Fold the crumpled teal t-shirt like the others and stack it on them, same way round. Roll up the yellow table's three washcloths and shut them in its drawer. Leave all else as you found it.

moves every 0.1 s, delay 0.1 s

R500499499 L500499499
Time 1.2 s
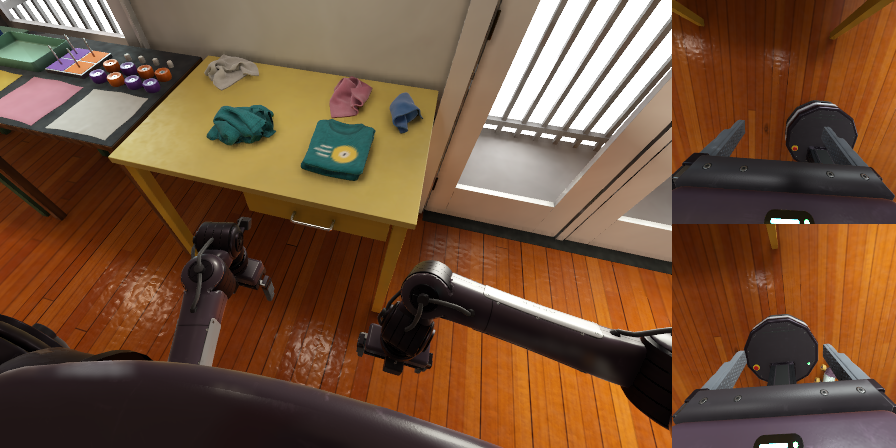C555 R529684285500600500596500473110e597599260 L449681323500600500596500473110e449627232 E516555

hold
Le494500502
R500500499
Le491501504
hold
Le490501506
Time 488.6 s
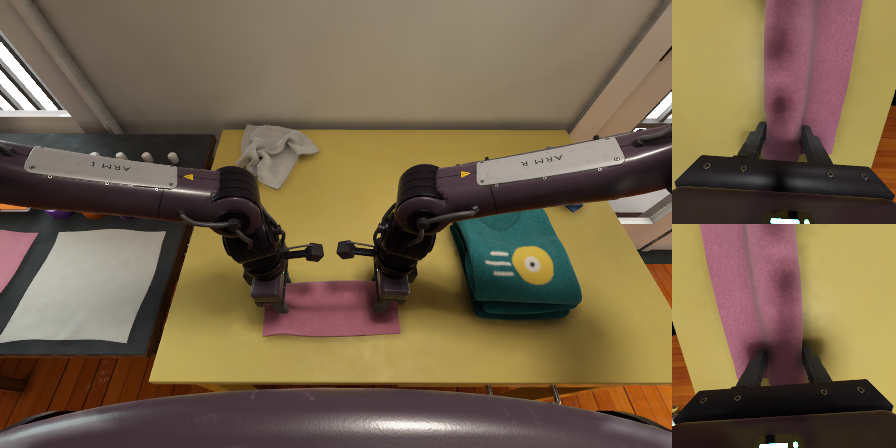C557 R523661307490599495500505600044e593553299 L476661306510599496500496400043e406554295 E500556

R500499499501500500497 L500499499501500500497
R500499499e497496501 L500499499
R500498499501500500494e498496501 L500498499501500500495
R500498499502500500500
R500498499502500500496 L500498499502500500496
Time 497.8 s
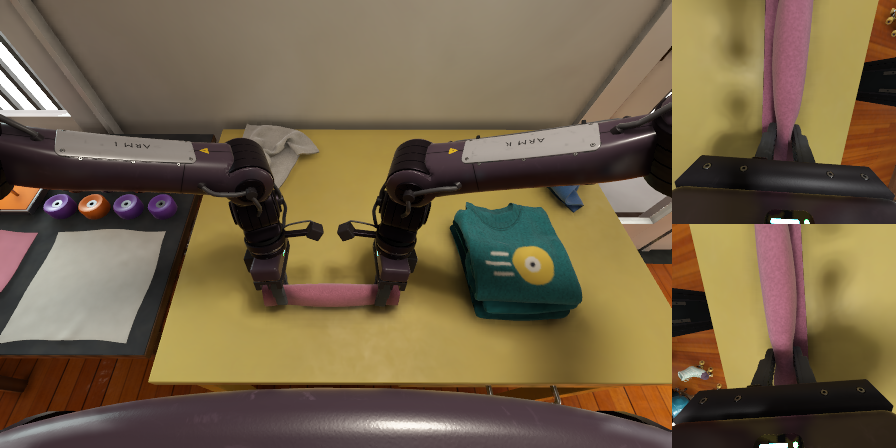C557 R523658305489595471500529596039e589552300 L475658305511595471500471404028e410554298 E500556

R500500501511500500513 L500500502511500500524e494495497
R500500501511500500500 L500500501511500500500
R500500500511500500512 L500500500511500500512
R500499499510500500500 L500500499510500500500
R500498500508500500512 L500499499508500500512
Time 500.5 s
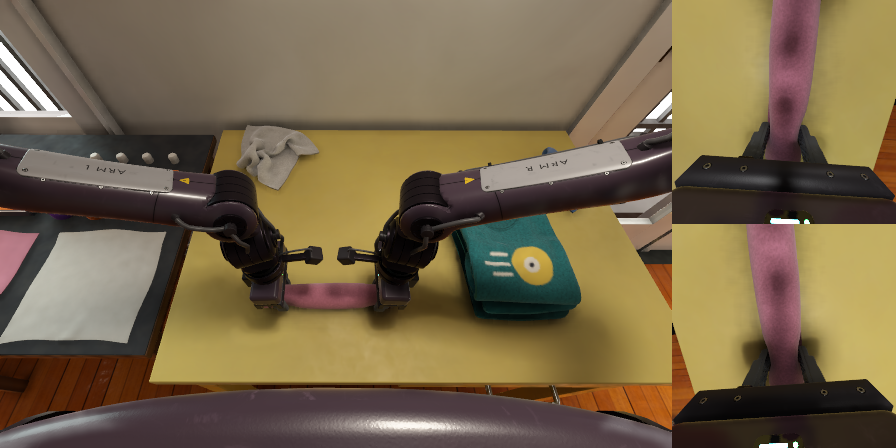C557 R523661306489599500500500600040e593553298 L475661306511599500500500400042e405554295 E500556

R500498486e499498501 L501498486
R500499481 L501499481e500499500
R500499479 L500499479
R500500478 L500499478
R501500478 L499501477
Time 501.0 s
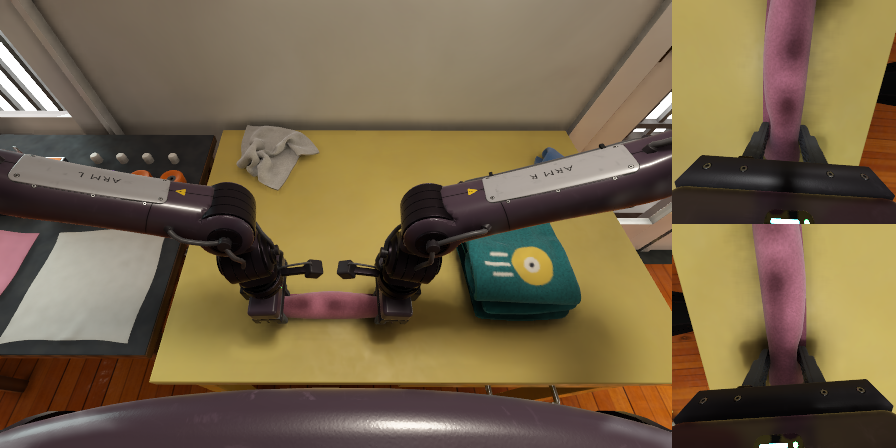C557 R523660299489599500500500600040e594553298 L476660299511599500500500400042e404554294 E500556

R501499478 L500500478
R500500478 L500499478
R500500478 L500499478
R500500480 L500500481
R500500485 L500500485e504500501
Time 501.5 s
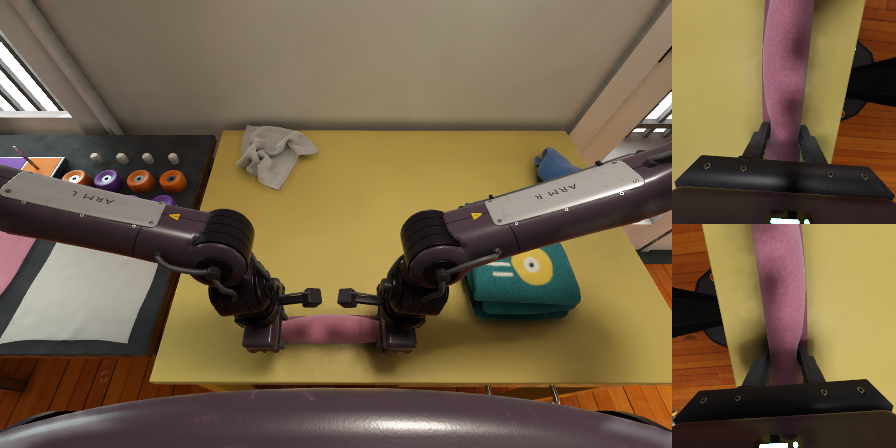C557 R523661287489599500500500600040e594555298 L476660287511599500500500400042e403557294 E500556

R500499490 L500500490
L500499495
hold
hold
hold
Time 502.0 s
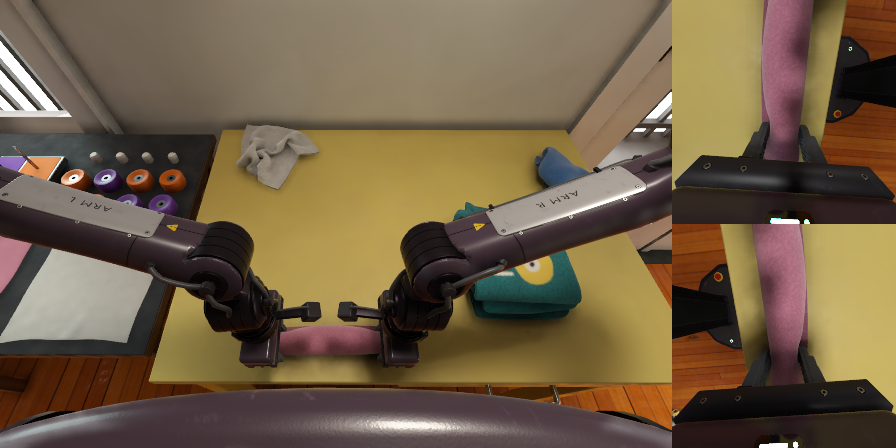C557 R523660283489599500500500600040e594556298 L475660283511599500500500400042e403556294 E500556

R500500499500500500512 L501500500500500500511
R499500499500500500523 L501500500500500501522
L500499499
R500499500501500499531 L500499499500500500532
hold
R499497499500500500504 L500498499500500500509
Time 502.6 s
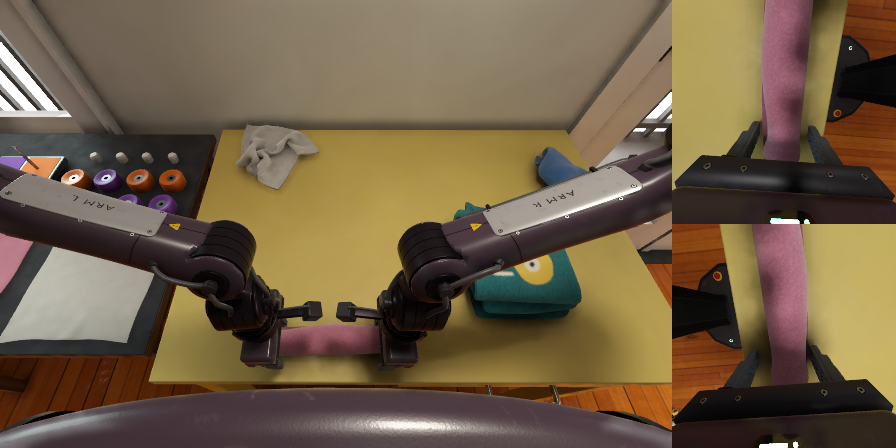C557 R523660283490600500500500600073e593556299 L476660283510599500500500400074e404556294 E500556

R500490499e502491501 L500490499
R501482499 L500481499
R500478499 L500478499
R500477500500500500497 L500477501500500500496
R503476507 L497476507
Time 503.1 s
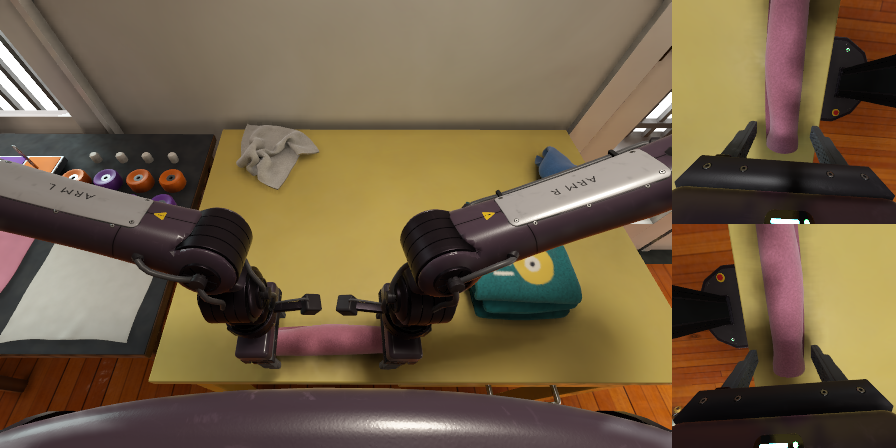C557 R523652283490599500500500600075e594551298 L476652283510599500500500400076e403552294 E500556

R506474515 L494475514500500500490
R508474518500500500493 L493474517
R508474518500500500487e512480489 L493473518500500500484e491481489
R507473517 L493473518
R507475516 L493476517
